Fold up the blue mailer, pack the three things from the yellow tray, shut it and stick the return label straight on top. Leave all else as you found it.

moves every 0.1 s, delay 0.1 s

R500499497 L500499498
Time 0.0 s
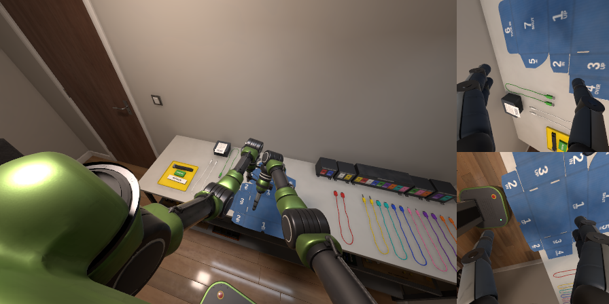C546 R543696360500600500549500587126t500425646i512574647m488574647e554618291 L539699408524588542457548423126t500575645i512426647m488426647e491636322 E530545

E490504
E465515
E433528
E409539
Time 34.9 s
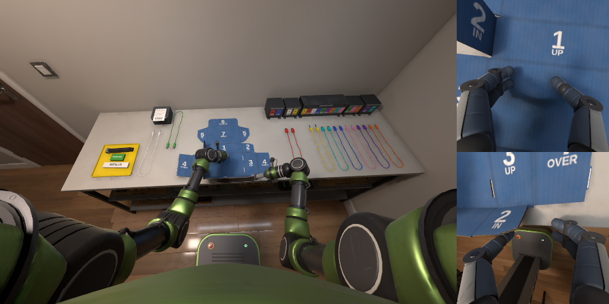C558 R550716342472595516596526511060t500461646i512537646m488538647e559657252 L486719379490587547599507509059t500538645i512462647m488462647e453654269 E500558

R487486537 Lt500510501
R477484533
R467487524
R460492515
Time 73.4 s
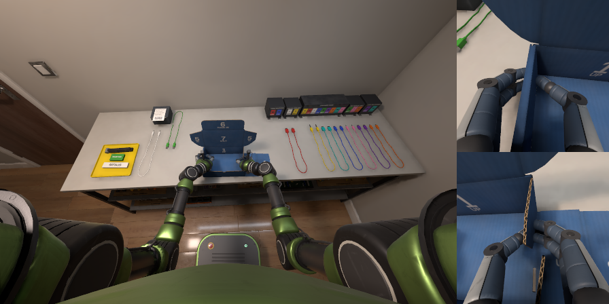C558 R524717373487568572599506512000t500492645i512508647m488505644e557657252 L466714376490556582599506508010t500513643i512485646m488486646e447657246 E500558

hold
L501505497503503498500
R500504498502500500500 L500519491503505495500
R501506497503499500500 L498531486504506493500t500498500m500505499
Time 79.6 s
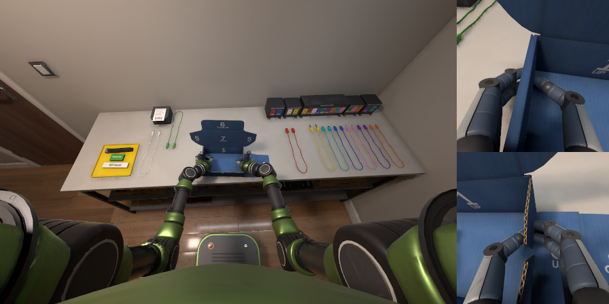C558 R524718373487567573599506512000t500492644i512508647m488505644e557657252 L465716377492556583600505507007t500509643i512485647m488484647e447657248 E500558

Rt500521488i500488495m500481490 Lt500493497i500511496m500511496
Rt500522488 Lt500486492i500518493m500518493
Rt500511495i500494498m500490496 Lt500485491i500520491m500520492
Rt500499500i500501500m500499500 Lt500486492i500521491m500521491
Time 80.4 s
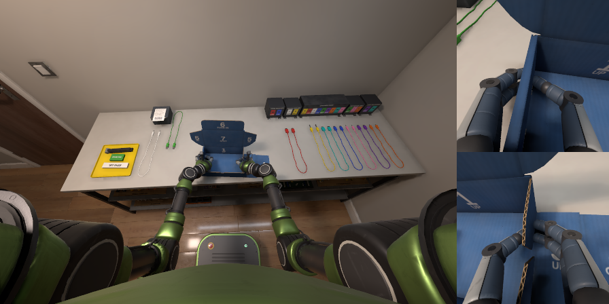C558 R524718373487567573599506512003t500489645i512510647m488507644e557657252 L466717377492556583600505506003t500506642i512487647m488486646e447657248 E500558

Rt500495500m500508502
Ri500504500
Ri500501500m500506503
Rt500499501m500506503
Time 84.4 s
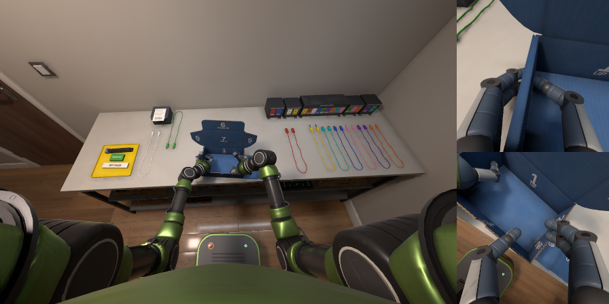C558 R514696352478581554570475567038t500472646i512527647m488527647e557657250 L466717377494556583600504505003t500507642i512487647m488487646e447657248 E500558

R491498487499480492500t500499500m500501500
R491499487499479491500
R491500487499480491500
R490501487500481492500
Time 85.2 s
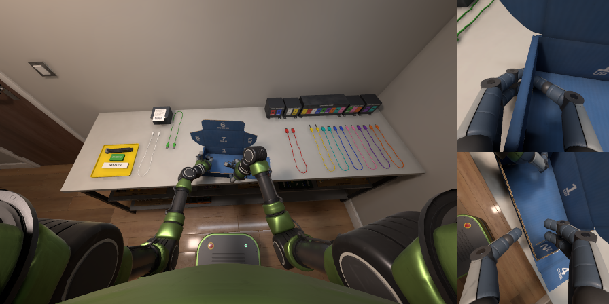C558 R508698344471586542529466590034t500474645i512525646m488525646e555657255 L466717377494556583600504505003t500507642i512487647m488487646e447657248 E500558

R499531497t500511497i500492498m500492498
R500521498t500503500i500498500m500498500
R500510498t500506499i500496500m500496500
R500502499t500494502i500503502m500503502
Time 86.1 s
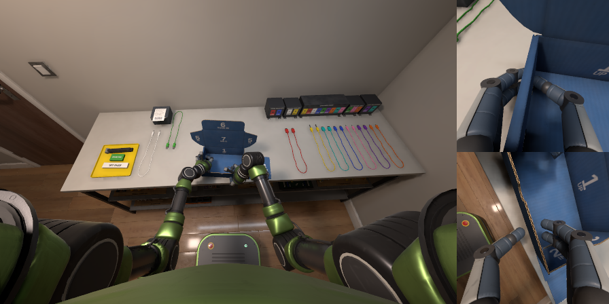C558 R507708343471587541528466590025t500479645i512521647m488521647e555657254 L466717377494556583600504505003t500507642i512487647m488487646e447657248 E500558

Rt500505499i500496499m500496499
Rt500501500i500498500m500498500
Rt500503499i500497499m500497499
Rt500508497i500493498m500493498
Rt500501500i500499500m500499500
Rt500505499i500496499m500496499
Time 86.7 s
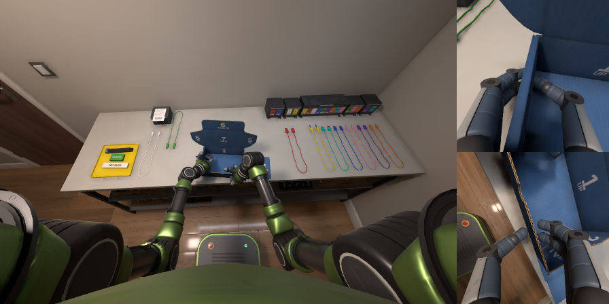C558 R507708343471587541528466590012t500485644i512515645m488514646e555657254 L466717377494556583600504505003t500507642i512487647m488487646e447657248 E500558

Rt500497502i500502501m500501501
Rt500503499i500497499m500497499
Rt500498501i500501501m500501501
Rt500505498i500496499m500496499
Rt500498501i500502501m500501501
Rt500504499i500497499m500496499
Rt500497502i500502501m500501501
Rt500502500i500498500m500498500
Rt500498501i500502501m500501501
Rt500507497i500495498m500494498
Rt500513494i500489496m500489495
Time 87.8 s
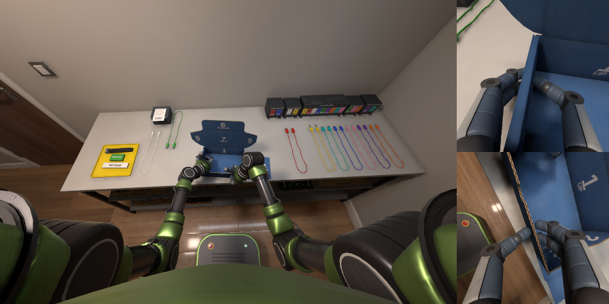C558 R507708343471587541528466590006t500488644i512512646m488511646e555657254 L466717377494556583600504505003t500507642i512487647m488487646e447657248 E500558

Rt500516492i500487495m500486494
Rt500514493i500490496m500486494
Rt500514493
Rm500486493
Ri500491496
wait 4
R500498498
R500498497
R500498497
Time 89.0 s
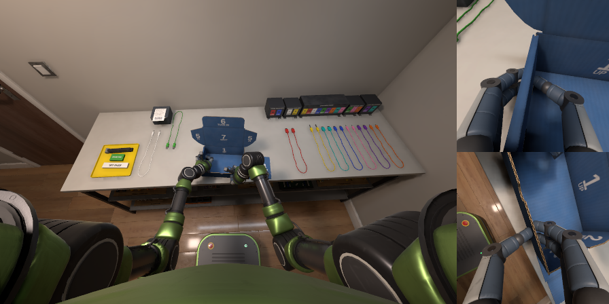C558 R507708343471587541528466590000t500492643i512506644m488508645e555657254 L466717377494556583600504505003t500507642i512487647m488487646e447657248 E500558

hold
hold
R500500499 L502499500504502499500
R500502500500501500500 L502500500503503498500t500486493i500516493m500517493
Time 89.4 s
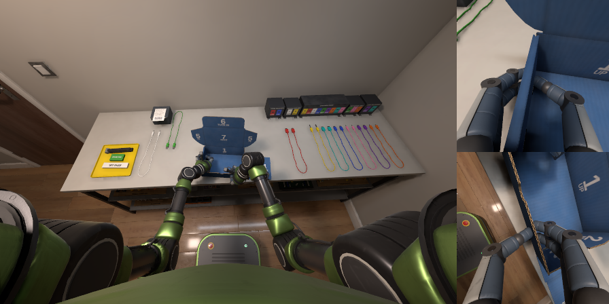C558 R507708342471587541528466590000t500492642i512506644m488508645e555657253 L466717376495556583600504504003t500507642i512488647m488487646e447657248 E500558

R500503501 L502500500500503498500
R499504501 L502500501495502497500
R499503502500501500500 L502499501491502497500
L501499501488502496500
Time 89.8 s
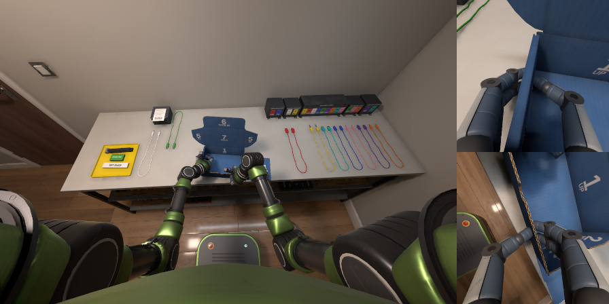C558 R507709343472587541528467590000t500492642i512506644m488508645e555657254 L466717377496558581600503503003t500507642i512487647m488486647e447657249 E500558

L501499500486502496500
L501499500485502496500t500488494i500516493
R502501504500499500500 L501500500489502497500
R503500506500497500500 Li500514494
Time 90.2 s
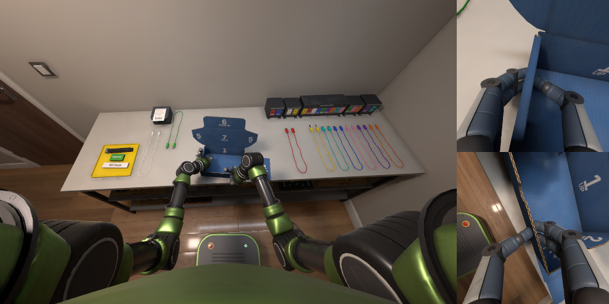C558 R507709343472587541529467590000t500492642i512506644m488508645e555657254 L466717377498569572600500503003t500507642i512488646m488486647e447657253 E500558

R505500508500496500500 L501500499
R505499509501496500500 L500500499
R505499510501496500500
R505498510500496500500t500513494i500490495m500486494 L499500500
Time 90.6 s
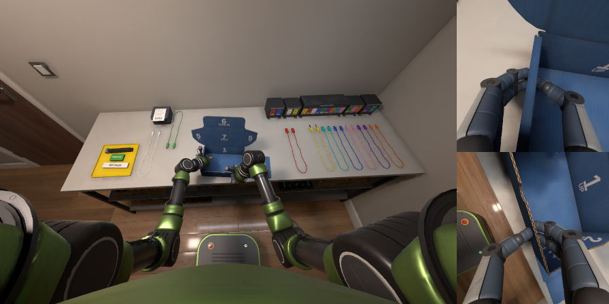C558 R508709345470587540525467591000t500492642i512506644m488508645e554656256 L466717377499571570600499503003t500508642i512488646m488487647e447657254 E500558

R504498510500496500500
R504498509500496500500 L499500499
R503498506
L500500499
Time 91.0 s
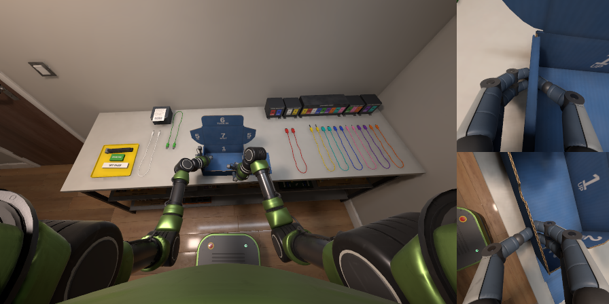C558 R510708348468587538520467592000t500492643i512506644m488508645e554656259 L465716377499572570600499503003t500508642i512488646m488487647e447657254 E500558

hold
Lt500485493i500513496m500515493
hold
Rt500510496i500492497m500489496
Rt500503499i500497499m500496499 L500500499500501500500
R499499500t500499500i500501500m500501500
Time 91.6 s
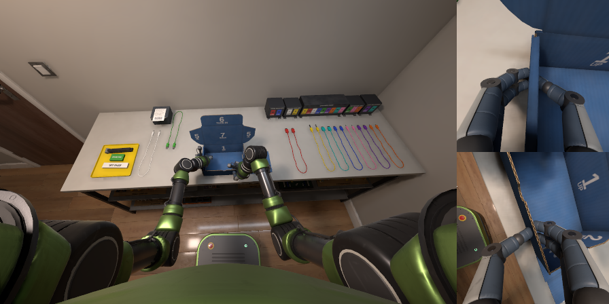C558 R511708348468587538519467592000t500492643i512506644m488508645e554656260 L465716377499572570600499503003t500509643i512488646m488488647e447657254 E500558

R499498500t500498500i500502500m500502500
R499496500t500501499i500500499m500500499
R500485500t500500499i500501500m500501500
R500473501t500497500i500504500m500504500
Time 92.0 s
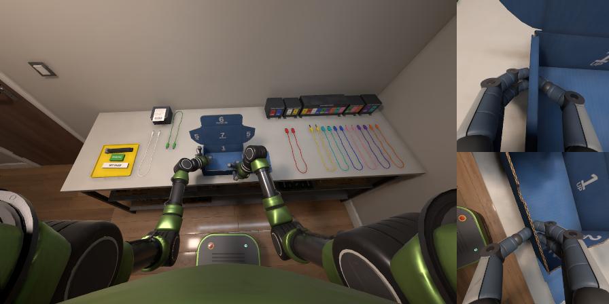C558 R510707348468587538519467592002t500490643i512507644m488510646e554656260 L465716377499572570600499502003t500509643i512488646m488488647e447657254 E500558

R501467502500502501500t500485501i500515501m500516500
R502470504501505502500t500490502i500508502m500507501
R504480506501510504500t500486502i500513502m500511501
R506489509501514506500t500493501
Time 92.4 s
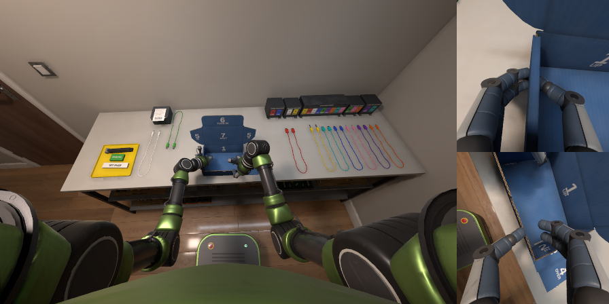C558 R511697350468586540523466591023t500478644i512517645m488520646e554656261 L465716377500572570600499502003t500509643i512488646m488488647e447657254 E500558

R508496511500517508500t500496501i500507501 Lt500484492i500511496m500515492
R509500512500519509500m500503500
R509501512501520509500i500502500
R509501513501520509500
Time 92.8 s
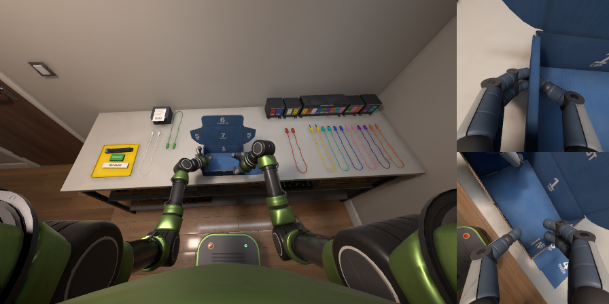C558 R514695354469583547545470584035t500473646i512525647m488525647e555656259 L465716377500572570600499502003t500509643i512488646m488488647e447657254 E500558

R508500513501520509500
R509500513501520508500
R508501512501520508500
R508500512502519508500
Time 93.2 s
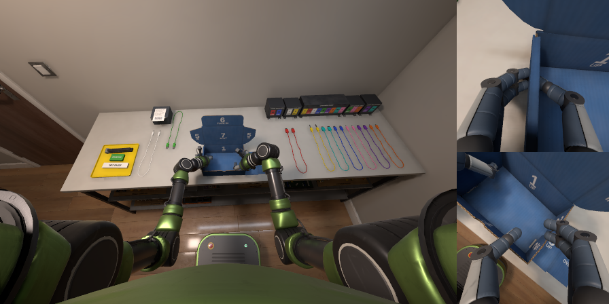C558 R517695359473579555567475569036t500473646i512526646m488526647e556656257 L465716377500572570600499502003t500509643i512488646m488488647e447657254 E500558

R508500513502519509500
R508500513501520509500
R508501512501520509500
R508501512501520509500
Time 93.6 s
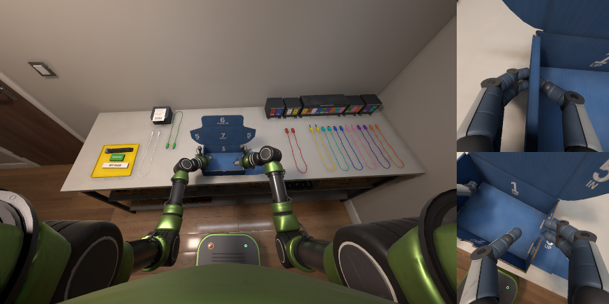C558 R520695364479576561585483550036t500473646i512526646m488526647e557657254 L465716377500572570600499502003t500509643i512488646m488488647e447657254 E500558

R508500513502520508500
R509500513501520508500
R508501513501519508500
R508502512502518509500t500501500m500499500
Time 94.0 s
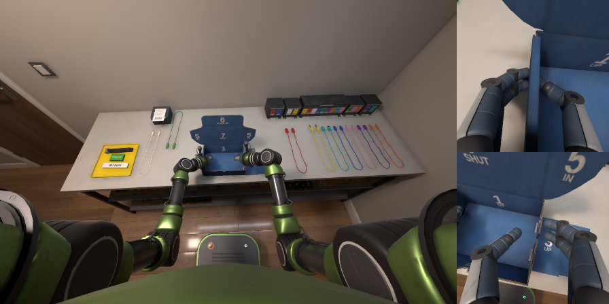C558 R523696370487574566596492528036t500473646i512526646m488526647e557657252 L465716377500572570600499502003t500509643i512488646m488488647e447657254 E500558

R507506511503517508500
R506511510503514506500
R503521508505509504500t500504499i500497500m500497500
R501530506507505502500t500503500m500497500
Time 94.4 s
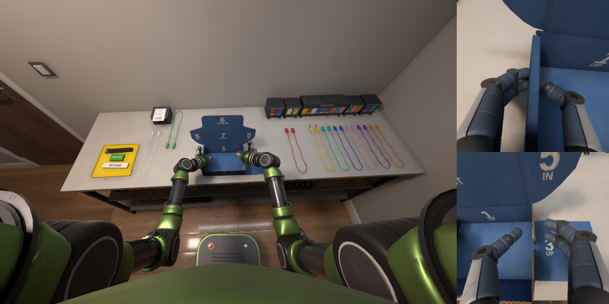C558 R526699374494571570600500508035t500474646i512526646m488525647e557657251 L465716377500572570600499502003t500509643i512488646m488488647e447657254 E500558

R500536504508502501500t500504499m500497499
R500536502508500500500t500509497i500493498m500493498
R500525501506500500500t500502500i500499500m500498500
R500512500t500498501m500501501
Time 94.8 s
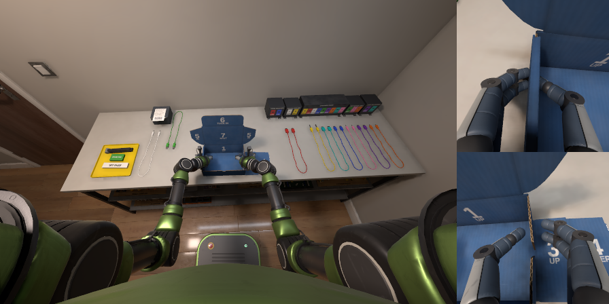C558 R526711376495564577600501506022t500481644i512520646m488520646e557657250 L465716377500572570600499502003t500509643i512488646m488488647e447657254 E500558

Lt500484491i500510497
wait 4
R499499500
hold
hold
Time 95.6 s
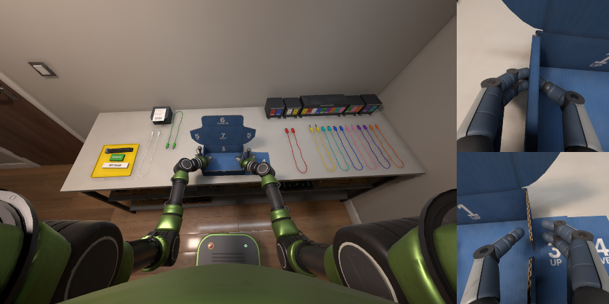C558 R526713376495563578600501505028t500477645i512522646m488522647e557657250 L465716377500572570600499502003t500508642i512488646m488488647e447657254 E500558

R499499499
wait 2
R499503497500501500500t500504500i500497500m500496500
R498507495500502499500t500503499i500498500m500497499
R498509495t500510497i500493499m500492498
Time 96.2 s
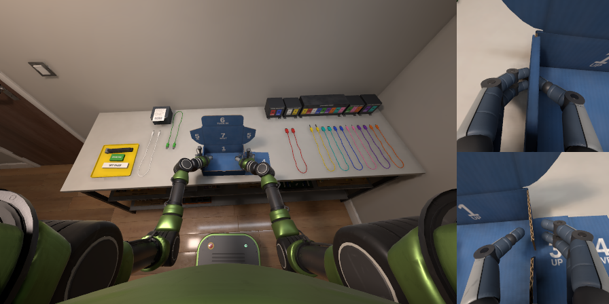C558 R525713376496563578600501505025t500479645i512521646m488520647e557657250 L465716377500572570600499502003t500508642i512488646m488488647e447657254 E500558

R499509497t500504500i500496500m500495500
R500508499i500496501
R500507500t500501500i500498500m500498500
R500506500t500500501i500499500m500499500
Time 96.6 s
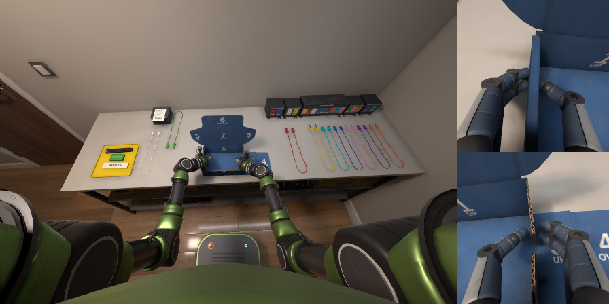C558 R525716375497563578600500503015t500484645i512516647m488515646e557657250 L465717377500572570600499502003t500508642i512488646m488488647e447657254 E500558

R500507501
R500508501m500500501 L501500500
R500508501
R500508500
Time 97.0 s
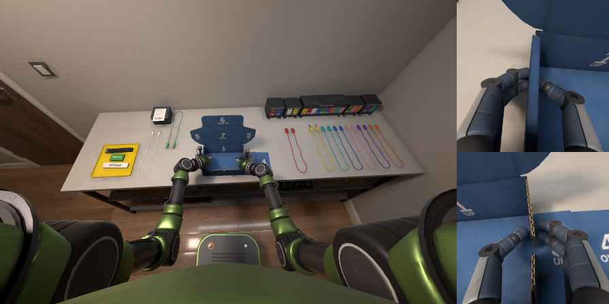C558 R525717376497565576600501503014t500484646i512515646m488515647e557657253 L465717377500572570600499502003t500508642i512488646m488488647e447657254 E500558

hold
hold
hold
hold
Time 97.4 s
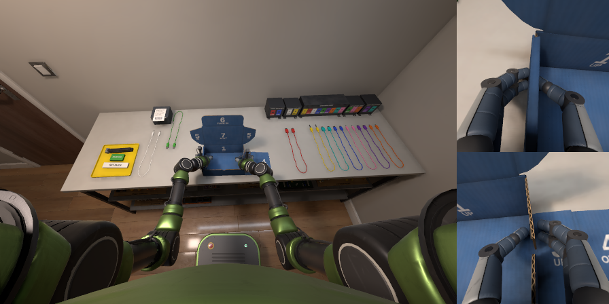C558 R525717377497566575600500503014t500484646i512515646m488515647e557657254 L465717377500572570600499502003t500508642i512488646m488488647e447657254 E500558

R499505498505500500500t500502499m500498499
R499504498506500500500t500506498i500497499m500495498
R499504498507500500500t500504500i500496501m500496500
R500503498507500500500t500504500i500496500m500496500
R500503498507500500500t500503501i500496501m500496501
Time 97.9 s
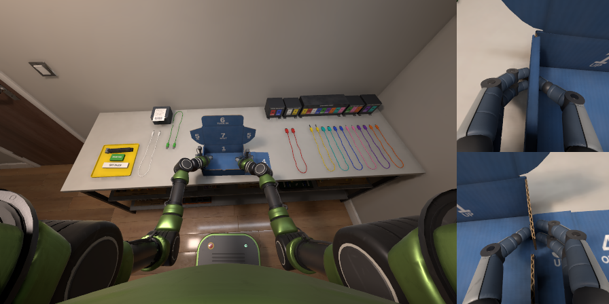C558 R525717377498565576600500503007t500488645i512513647m488511646e557657253 L465717377500572570600499502003t500508642i512488646m488488647e447657254 E500558

R499504498507500500500t500504500i500495500m500495500
R499504497t500504500i500495500m500495500
Rt500499500i500494500m500499500
R499506497503499500500t500505498i500497498m500495498
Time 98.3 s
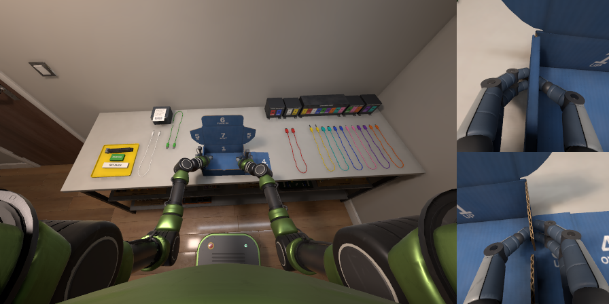C558 R525717377498563578600500502001t500490646i512508647m488508648e557657253 L465717377500572570600499502003t500508642i512488646m488488647e447657254 E500558

R499507496502499500500t500512494i500493496m500490495
R499507496501499500500t500518490i500489493m500486493
R500507495500500500500t500517491i500488494
R500508494499500500500m500486493
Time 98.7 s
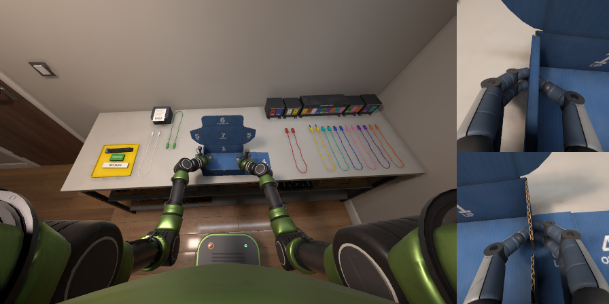C558 R525717377498565576600500503000t500492644i512507646m488507647e557657253 L465717377500572570600499502003t500508642i512488646m488488646e447657254 E500558

R500508493499500500500
hold
hold
R500506495501500500500 Lt500483491
